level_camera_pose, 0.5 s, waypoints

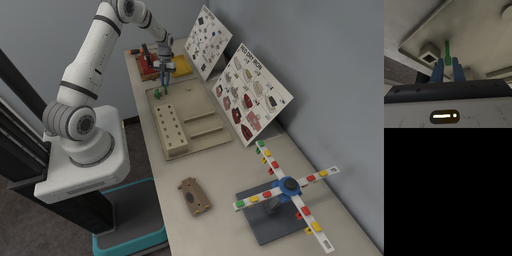R -176 737 896, -9 91 -40, 97 0 -23, 17. Base. Camera 811, -3 78 62, 100 4 0
R456684474491591460597500477017 B500500500

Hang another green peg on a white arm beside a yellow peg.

R458681472491591460597500477000
